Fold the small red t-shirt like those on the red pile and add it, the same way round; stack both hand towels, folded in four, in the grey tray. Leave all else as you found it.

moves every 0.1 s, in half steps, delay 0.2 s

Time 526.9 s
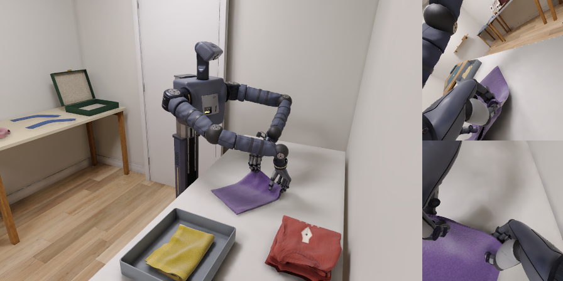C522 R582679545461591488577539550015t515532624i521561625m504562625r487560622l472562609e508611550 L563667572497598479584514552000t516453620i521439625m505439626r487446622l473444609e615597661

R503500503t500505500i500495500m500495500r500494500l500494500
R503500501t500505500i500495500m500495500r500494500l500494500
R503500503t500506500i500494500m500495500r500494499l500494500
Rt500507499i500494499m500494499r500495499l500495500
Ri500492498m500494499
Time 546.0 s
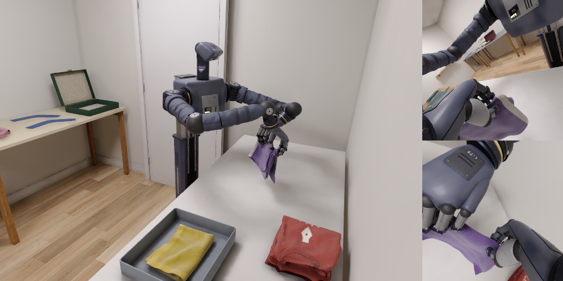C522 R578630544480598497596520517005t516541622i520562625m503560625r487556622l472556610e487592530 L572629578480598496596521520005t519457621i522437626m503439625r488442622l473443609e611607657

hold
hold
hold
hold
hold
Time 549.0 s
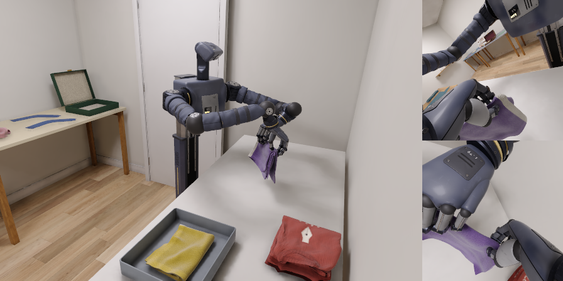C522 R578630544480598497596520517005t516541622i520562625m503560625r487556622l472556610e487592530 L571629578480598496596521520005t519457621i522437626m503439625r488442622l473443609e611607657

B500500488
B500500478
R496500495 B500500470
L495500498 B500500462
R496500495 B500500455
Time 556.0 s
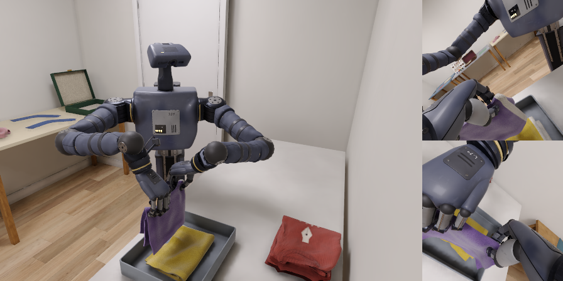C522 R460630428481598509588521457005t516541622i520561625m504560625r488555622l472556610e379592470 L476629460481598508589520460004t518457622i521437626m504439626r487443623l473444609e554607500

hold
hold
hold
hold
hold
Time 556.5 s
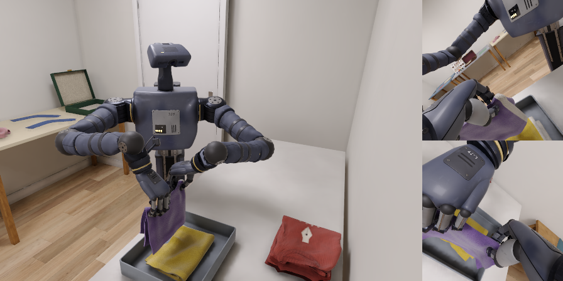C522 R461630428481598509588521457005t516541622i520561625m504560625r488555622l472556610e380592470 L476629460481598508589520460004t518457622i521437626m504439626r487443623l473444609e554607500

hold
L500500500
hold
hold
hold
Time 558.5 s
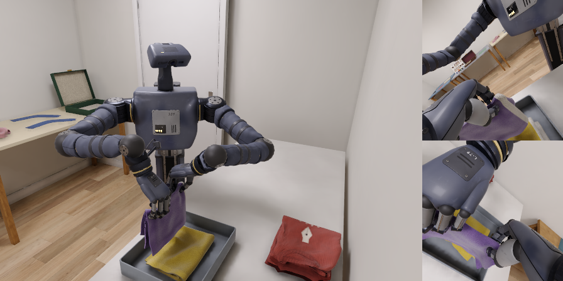C522 R460634430480598510588522458005t516541622i520561625m504560625r488555622l472556610e379595471 L475634462480598509589522461004t518457622i521437626m504439626r487443623l473444609e555611502

R493528503 L495528504501500502500
R494528502501500502500 L497528503501500504500
R497528499 L499530503
R505534496501500504500 L507534497501500504500
R512538493502500506500 L515538494501500504500
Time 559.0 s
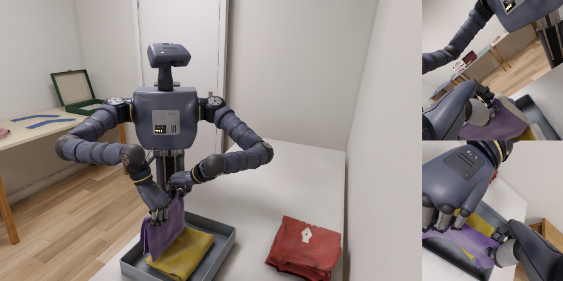C522 R459642431479597510588524458005t516541622i520561625m504560625r488555622l472556610e378599472 L474642463478597510589524461004t518457622i521437626m504439626r487443623l473444609e555615504

R517536489 L520536490501500504500
R521530488501500502500 L522532489501500504500
R519528488501500502500 L522526489
R519524488501500504500 L522524491501500502500
R521522488 L522524491501500504500e507500506
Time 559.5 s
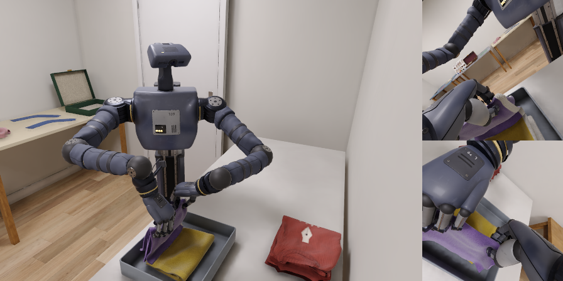C522 R463651429476596512587527459004t516541622i520561625m504560625r488555622l472556610e385602471 L478651461475596511588527461004t518457622i521437626m504439626r487443623l473444609e555619506

R523522487500500504500 L524524491e504502505
R523524487 L525524488501498504500e502506506
R523524487501500504500i500482494 L525524488501500504500
R523526487501502504500 L525526488501500504500
R523526487501502504500 L525526488502500506500
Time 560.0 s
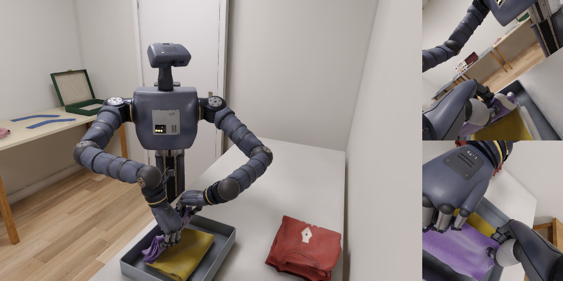C522 R469658426472595513586531460004t516541622i520561625m504560625r488555622l472556610e395604471 L484658458472595512587530462004t518457622i521437626m504439626r487443623l473444609e556620507

R525528486501500504500t503525488 L525528488
R525528486501500504500l500499500 L527528487501500504500
R527528485500500504500m501491496 L529530487501500504500
R527530485 L529530487
R527530485501500502500t502526488i499482493 L527532487501500502500
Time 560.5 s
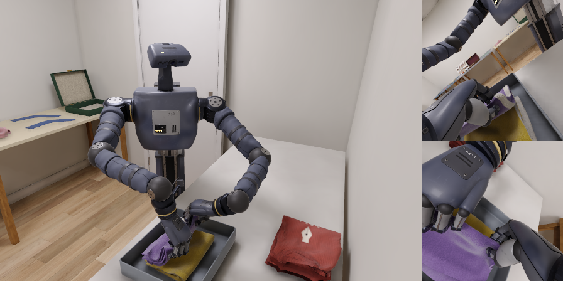C522 R476665422469594515585535460004t516541623i521560626m504560625r488555622l472556610e408605472 L491665454468594514586535462004t518457622i521437626m504439626r487443623l473444609e554622507

R525530486501500502500 L525532488
R519528488 L522530491
R514526492r500499499 L519526493
R507514495m500490496 L509516496
R501504497
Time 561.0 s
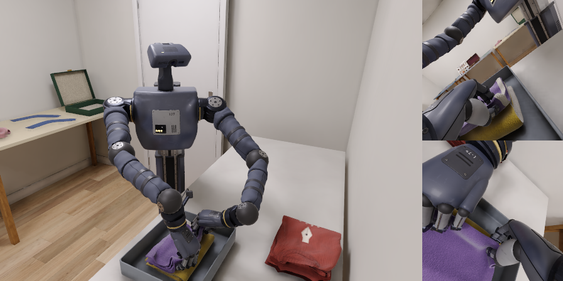C522 R482673419468593516584536460004t516541623i521561626m505560625r488554622l472556610e424606477 L497673451467593514585536462004t518457622i521437626m504439626r487443623l473444609e551624506

Rr500499500
hold
hold
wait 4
R501500497499500498500 L502498499499498498500t500479490
R501498497499500496500t501516493i499488495m500495497r500503500l500503500 L504498499499498496500t499488495i499514495m500505497r500499499l500497500
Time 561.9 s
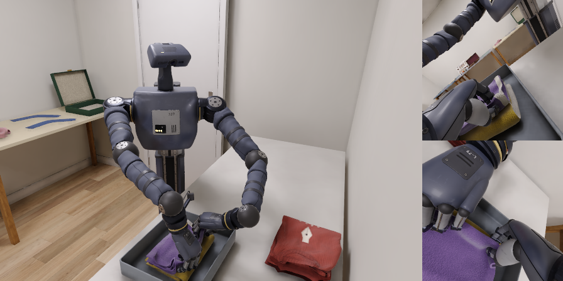C522 R482673419468593515584536460004t516541623i521561626m504560626r488554622l472556610e425606478 L497673451467594514586535462004t518457622i521437626m504439626r487443623l473444609e551624506

R504498499498500494500t499498499i500498498m500502499r500508500l501507500 L504498499498500494500t497504501i500504498m500499499r500494499l500492500
R503498497497500493500t499487501i500505499m500506499r500507499l499511500 L504498499498500494500t497515502i500498499m500495499r500493499l500490500
R501498497497500493500t499486502i500505500m500506500r500508500l499510500 L504498499498500494500t497515502i501497499r500493499l500492500
R504498499495500493500t499489501i500504500m500503500l500505500 L504500499498500494500t497511501i500498500r500496500
R504498499495500491500t499487500i500509500m500508500r500510500l501510500 L504498499496500491500t499513500i500491500m500491500r500490500l500490500
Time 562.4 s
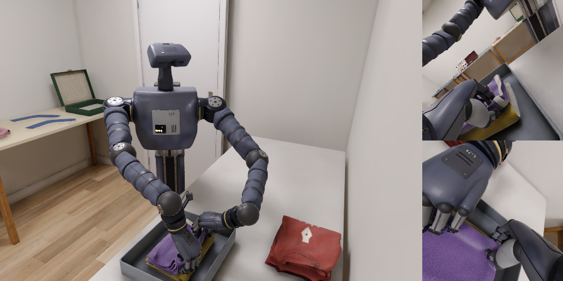C522 R483673418472595513586531459019t516531624i521565625m504565625r488562621l472566610e421607476 L498673451472595512587531462020t516469624i521435625m504435625r487435622l473434609e552623506

R504498500496500489500t500488500i500511500m500511500r500510500l501512500 L504496499494500490500t500512500i500488500m500489500r500490500l500488500
R504498499495500487500r500510500e469502491 L504496499493500488500t500508500i500490500r500491500l500490500
R504498499495500487500t500496500r500507500 L503498497495500487500l500495500
R504498499495500487500 L505498496495500487500t500501500
R504498499495500487500t500498500i500503500m500503500r500504500l500503500 L504496499493500488500t500503500i500497500m500497500r500496500l500497500
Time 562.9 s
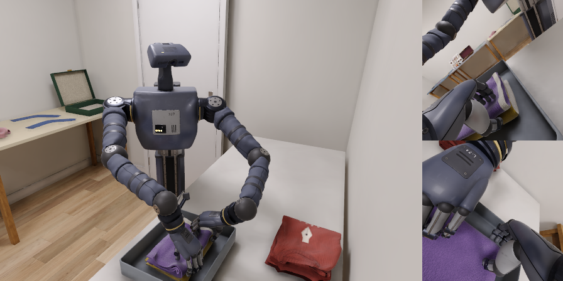C522 R485673418482598508589520458045t515517624i521577625m504577625r488576622l473579610e414609475 L500673450481598508590520461045t515483624i521423625m504423625r487423622l473421609e553621506

R506492498493500488500t500497500i500503500r500504500l500504500 L504492499493500488500m500497500l500497500
R506486498493500488500i500503500 L506486498495500487500
R504484499495500487500 L506484498495500487500e511478496
R503484497495500487500 L506482498495500487500
R502474499496500491500 L502474499496500491500
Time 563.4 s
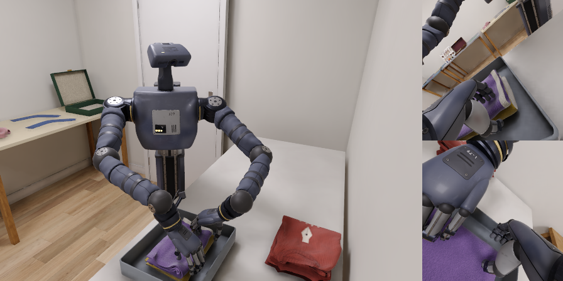C522 R486670417493600503590507457051t515514624i521580625m504580625r488581621l472583610e406611474 L502671449493600503591507460051t515486624i521420625m504420625r487419622l473418609e556618506

R501464502498500494500 L498464501498500494500
R498458501499500496500 L498460501499500496500
R496458501499500496500e481476490 L498456501499500496500
R494450502e477472492 L494450502
R493440503 L493440503
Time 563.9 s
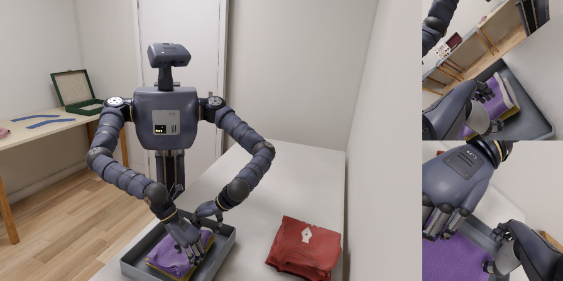C522 R487661417499600500590501457051t515514624i521580625m504580625r488581621l473583610e401608472 L502661449500600500592501460051t515486624i521420625m504420625r487419622l473418609e558613505

R493434505 L491436505
R491440505 L493440505
R495464504500500500500 L495464504
L498486501
L500500500500500500500
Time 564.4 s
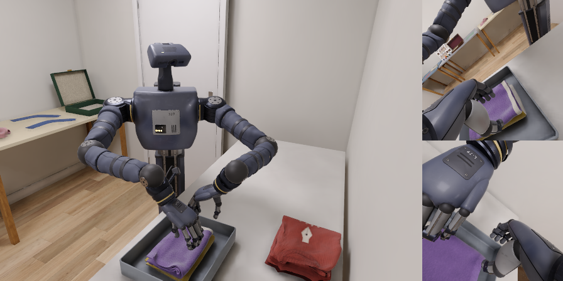C522 R485647418500600500590500457051t515514624i521580625m504580625r488581621l473583610e397602471 L500647450500600500592500460051t515486624i521420625m504420625r487419622l473418609e559608504

hold
hold
hold
R471512503496502495500t500505500i500496500m500496500r500496500l500498500 L511480517500492500500t500504500i500496500m500496500r500496500l500496500
R443524507494502490500i500495500m500495500r500495500l500497500 L522460534500484500500t500510500i500491500m500490500r500491500l500494500
R433528509495502487500t500505500i500495500m500495500r500495500 L526450546500480500500
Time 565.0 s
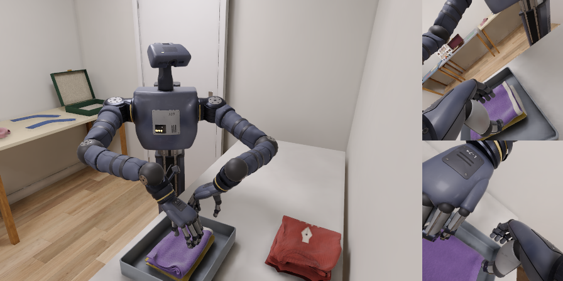C522 R485647418500600500590500457051t515514624i521580625m504580625r488581621l473583610e394603471 L500647450500600500592500460051t515486624i521420625m504420625r487419622l473417609e561607505

R442526510495502487500t500504500i500499500m500499500r500494500l500493500 L524452551500480500500t500502500i500498500m500498500r500498500e552478551
R452530508496502491500t501513498i500494499m500497499r500495500l500493500 L528456556500476500500t501507500i500493500m500494500r500493500l500494498e555474560
R461530509497502493500t500503500i500496500m500495500r500495500l500497499e449518518 L533456562500472500500t501513500i500485500m500486500r500486500l500488495
R465530509496502495500t500502500i500496500l500497499 L536456570501468502500t501514499i500487500m500484500l500488495
R465530509496500495500t499500500i500500501m499500500 L535456574503468501500t500510499r501491499l499491496
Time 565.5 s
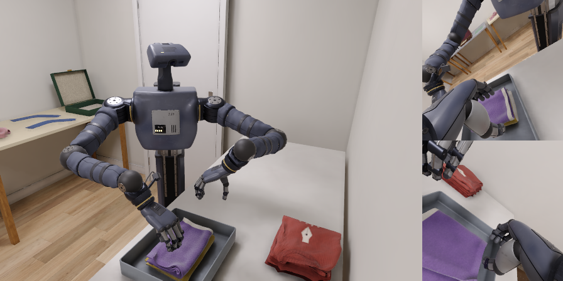C522 R470655419510599495589488455033t516525623i521573625m504574625r488572621l472574610e375611475 L508634463500600499598500480073t515497624i521409626m504409625r487408622l473408608e575602520

R469528508498500494500t501515497i500493499m500498499l500498500 L532458571502468499500i500497499
R474524506498502494500t500502500i500499500m500499500 L527462565500468500500r500498500
R481518505499502496500t501509498i500494498m500495499 L521474548500468500500
R486512503499500496500t499492502i500502501m500499501 L515484533503470501500
R494506500499500496500 L508492516503480501500
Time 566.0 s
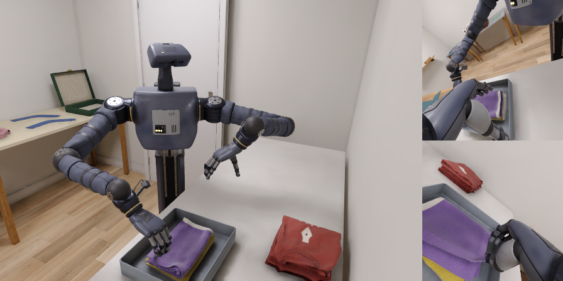C522 R462662421515599492588483455022t516531623i521568625m504570625r488570621l472572609e367615480 L516623481500600499599500510096t515511623i521396625m504396625r488396622l472398603e586594544

Ri500503501m500502501
hold
hold
hold
hold
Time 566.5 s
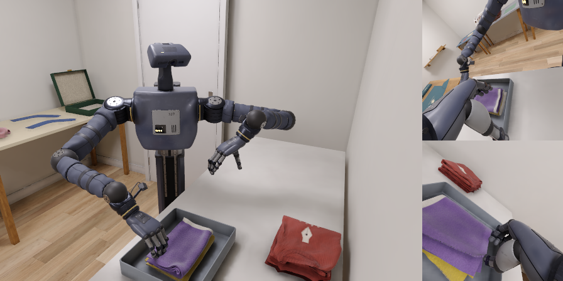C522 R461663422517598491587481455029t515525624i521569625m504569626r488570621l472572609e365616481 L517622484500600500598500522096t515510624i521396625m504396625r487395622l472398603e587592548

hold
hold
L502500499
L502500499
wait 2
R500510500
R500520500501500502500
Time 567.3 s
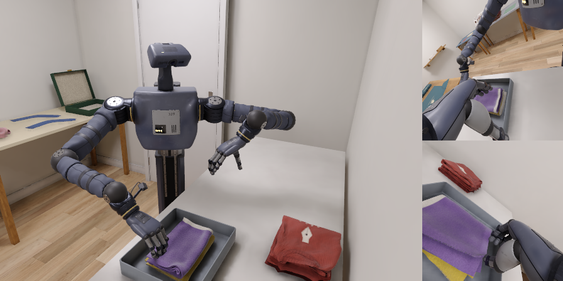C522 R461663422517598491587481455030t515525624i521569625m504570626r488570621l472572609e366616481 L518622484500600500598500522096t515510624i521396625m504396625r487395622l472398603e587592548

R500526500
R500526500
R501526502501500502500
R501524502t500505500i500496500m500495500r500496500l500496500
R500514500499500498500t500506500i500495500m500494500r500495500l500495500
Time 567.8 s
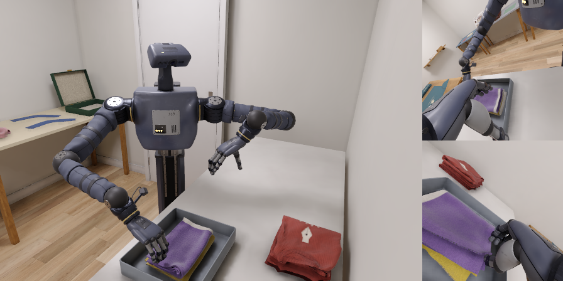C522 R461669422516598492587482455030t515525624i521569625m504570626r488570621l472572609e367619481 L518622484500600500598500522096t515510624i521396625m504396625r487395622l472398603e587592548

R500506500498500494500i500495500m500494500r500495500l500495500
R501500497497500493500i500499499m500499499r500493500l500493500
R502500499498500494500t501510497i500495498m500497498r500493500l500493500
R502498499496500495500t500504500i500496500m500495500l500495500
Ri500498501m500496501r500495500l500495500
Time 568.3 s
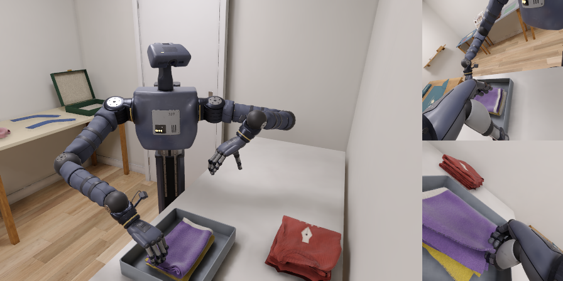C522 R461671421519598490587478455016t515533624i521563624m504563625r488561622l472563609e367621482 L518622484500600500598500522096t515510624i521396625m504396625r487395622l472398603e587592548

R500500500499500496500t500500501i500499501m500497501r500495500l500495500
Rt500503500i500496500m500495500r500495500l500495500
R500500500499500496500t500504500m500494500r500495500l500495500
R502500499t500504500i500495500m500494500r500495500l500495500
R500500500499500496500t500504500i500496500m500494500r500495500l501495500
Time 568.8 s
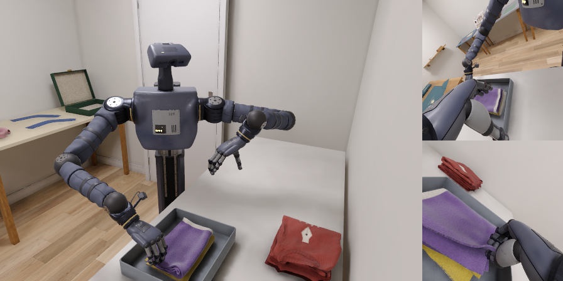C522 R462671421523597488586475456005t515537624i521558625m504556626r488553622l472555609e366622483 L518622484500600500598500522096t515510624i521396625m504396625r487395622l472398603e587592548

R500500500t500504500i500496500m500494499r500495500l501495500
R500500500t500506500i500495500m500494499
Rt500507500i500494500
Rt500503499i500493499
Rt500507498
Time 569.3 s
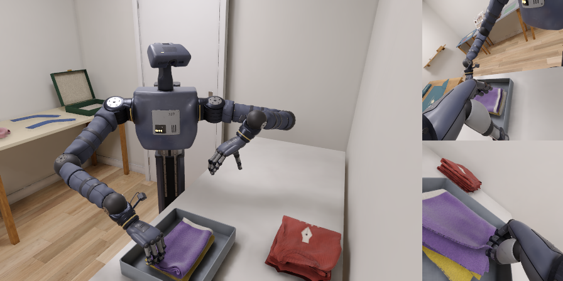C522 R462671421524596488585473456000t515538626i521555627m504551627r488547622l473549609e366622484 L518622484500600500598500522096t515510624i521396625m504396625r487395622l472398603e587592548

Rt502520493i499489496m501492496
Rt503532487i498485493m501490495
Rt504538482i497481491m501488494
hold
hold
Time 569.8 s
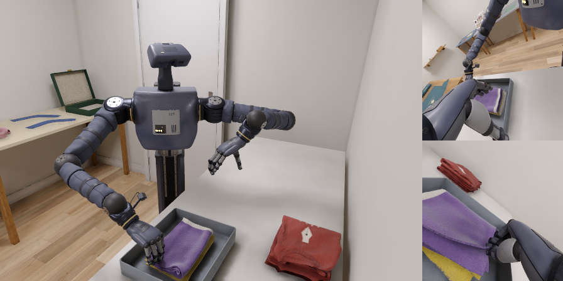C522 R462671421524596488585473456000t514541625i522551626m502549626r488547622l473549609e366622484 L518622484500600500598500522096t515510624i521396625m504396625r487395622l472398603e587592548

R502500499
hold
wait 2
R496496501497500499500
R491494505497500497500
R490496506498500494500
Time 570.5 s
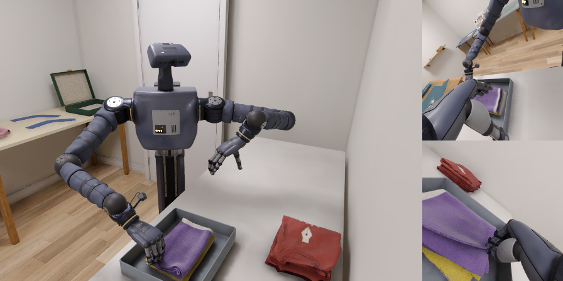C522 R462671421524596488585473456000t514542625i523551626m502548626r488547622l473549609e366622484 L518622484500600500598500522096t515510624i521396625m504396625r487395622l472398603e587592548

R489496504498500494500
R490498506498500494500
R490500506498500494500
R488502507498500494500
R487500505496500495500
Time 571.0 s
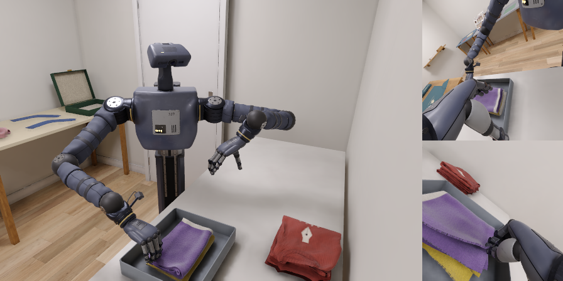C522 R459670422529595485584468456000t514542625i523551626m502548626r488547622l473549609e361623486 L518622484500600500598500522096t515510624i521396625m504396625r487395622l472398603e587592548

R487500505496500495500
R490502506498500494500
R495500504e491496504
hold
hold
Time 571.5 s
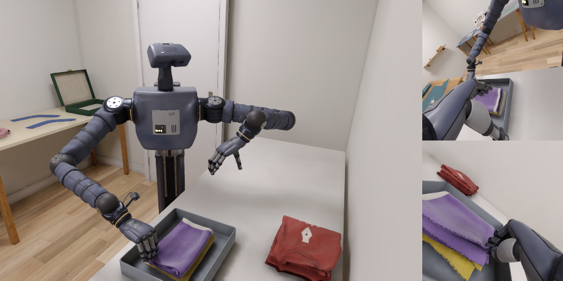C522 R457670424533593483582463457000t514542625i523551626m502548626r488547622l473549609e358624489 L518622484500600500598500522096t515510624i521396625m504396625r487395622l472398603e587592548

hold
R498500501
R498500501501500504500t504529486i496485493m503493495r500502500l499501500
R498500501504500509500t503514494i497495497m502501498r500504500l500505500
R499498503508500514500t501496498i498508500m500511499r500513500l499514501
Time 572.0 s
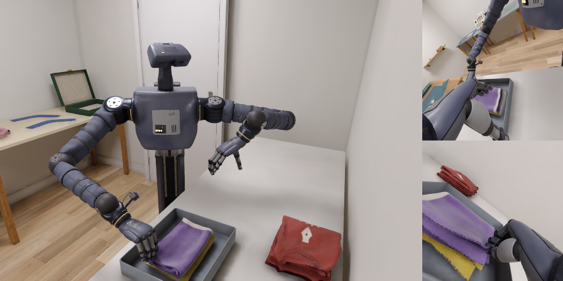C522 R456670424532593483583464457000t514542625i524551626m503548626r488547622l473549609e358623488 L518622484500600500598500522096t515510624i521396625m504396625r487395622l472398603e587592548

R499500503508500516500t500489500i499511501m500513500r500511500l500513500
R498498501508500514500t500487500i498509499m501512500r500507499
R498498501508500514500t500490501r500506500l501505500
R496498501508500516500t500493500i499505499m500505500r500508500l500506500
R494500502510500520500t500494500i500506500m500505500r500509501l500508500
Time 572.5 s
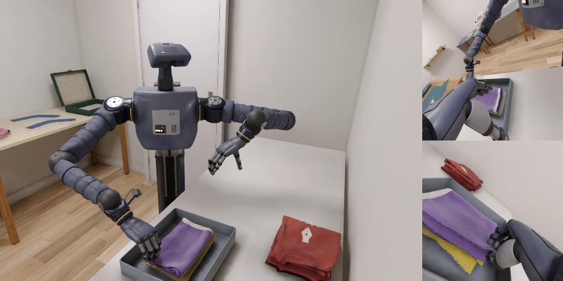C522 R455670424520597490586478455017t515531624i521563625m504563625r488560621l472563609e360620485 L518622484500600500598500522096t515510624i521396625m504396625r487395622l472398603e587592548

R494500502511500522500r500506500
R497500503511500522500l500503500
R493500505509500518500
R491500505506500510500
R487500505505500507500
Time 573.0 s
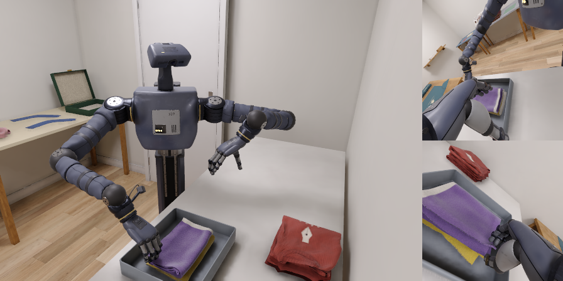C522 R453670425502600499589498454028t515525624i521569625m504568625r487568621l472571609e365615480 L518622484500600500598500522096t515510624i521396625m504396625r487395622l472398603e587592548

R487500505503500507500
R490492506t500498500i500502500m500502500r500502500l500502500
R493482505500500500500
R494472502499500496500r500502500
R496470501498500494500
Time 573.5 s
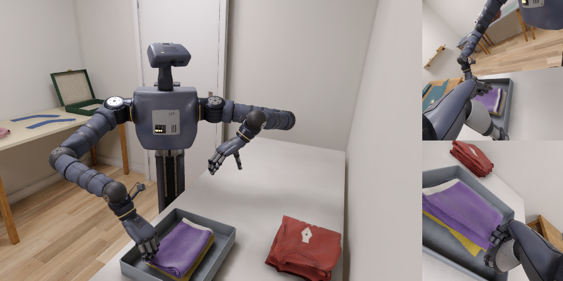C522 R450669427497600501589503454031t515524624i521570625m504570625r487570621l472572609e364613480 L518622484500600500598500522096t515510624i521396625m504396625r487395622l472398603e587592548

R497466503498500494500t500491500i500508500m500509500r500509500l500508500
R497462503497502493500i500509500r500509500l500509500
R499456503497504493500e482484503
R498454501495506493500e483478500
R500462500495504493500
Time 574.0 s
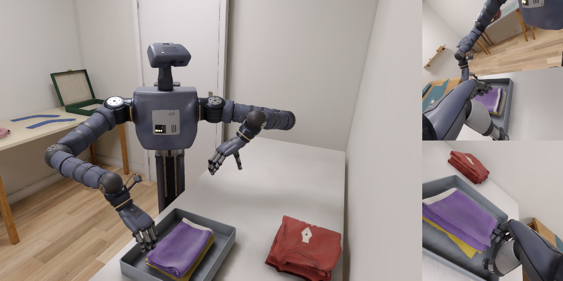C522 R450659427503600498588496452048t514516624i521579625m504579625r487579621l472581609e359610481 L518622484500600500598500522096t515510624i521396625m504396625r487395622l472398603e587592548

hold
R500496500
R500500500
hold
hold
R491476505500506500500t501491500i500508500m500508500r500508500l500508500 L512496515500494500500t500502499i500498499m500498500r500498500l500498499
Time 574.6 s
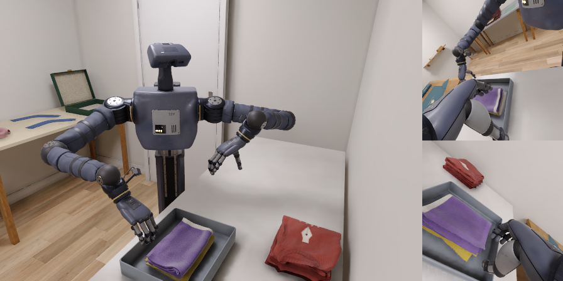C522 R450654427506600496587493451049t514515624i521579625m504579625r487580621l472582609e357608481 L518622484500600500598500522096t515510624i521396625m504396625r487395622l472398603e587592548

R482452509500510500500t501484500i500515500m500515500r500515500l501511498 L527492530500488500500
R475442514499512498500l501509498 L532490539500484500500i500499500
R473444519499512498500t500492500l500506498 L532490539500484500500t500501500
R469446519499512498500 L532492537500484500500
R467448519499512498500t500497500i500503500m500503500r500503500l499505498 L531494535500484500500
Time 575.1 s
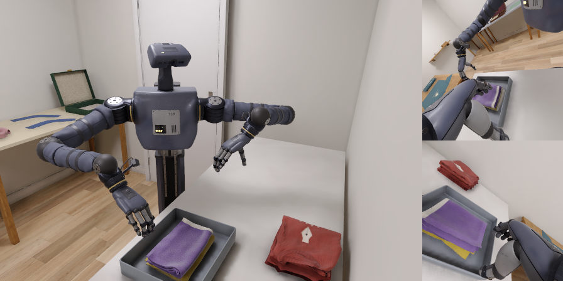C522 R445643430507600495582492444079t515500624i521594625m504593625r487594622l473592608e352604483 L524620491500600500595500532096t515513623i521394624m504394625r487393622l472396602e589587561

R461448528500516500500t500490499i500509500m500511500r500510500l500509496 L534494538500484500500
R455442534500518500500t500489499m500512500r500508500l500509495 L538494543500486500500
R450442543500518500500r500507500 L539494545500486500500
R448446544499518498500i500503499r500505500 L536496544500484500500
R458458536499518498500 L528496534500484500500e478478564
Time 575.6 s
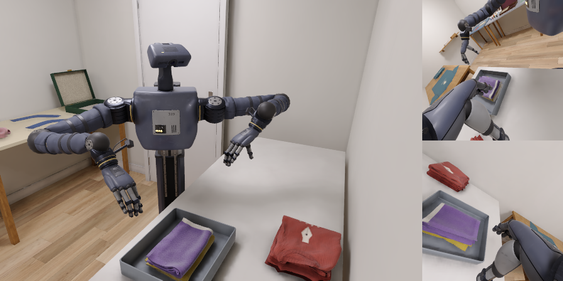C522 R434629438507600493573491432096t515488623i521603625m504606625r487603622l473602604e341598490 L534619502499600500589501545096t515513623i521394624m504394625r487393622l472396602e586576583

R472470526500518500500 L519496522500486500500
R485486512 L511500511502492499500
L505502502502496499500
hold
R500500500500500500500
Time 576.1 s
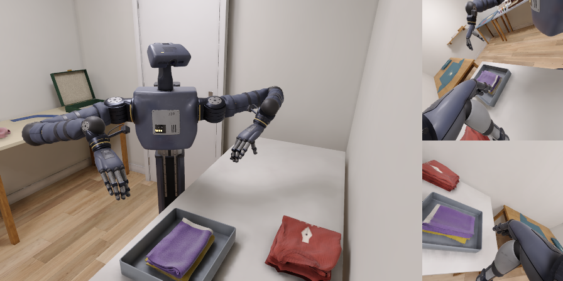C522 R427622444507599492565490424096t515488623i521605625m504606625r487607622l473602604e335594495 L538618508500600500584500554096t515513623i521394624m504394625r487393622l472396602e582573593

hold
hold
hold
hold
hold
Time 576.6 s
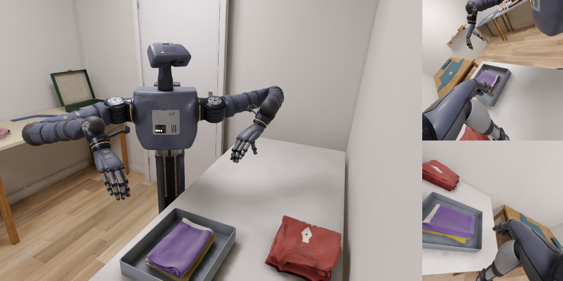C522 R427622444507599492565490424096t515488623i521605625m504606625r487607622l473602604e335594495 L538618508500600500584500554096t515513623i521394624m504394625r487393622l472396602e582573593

hold
hold
hold
hold
hold
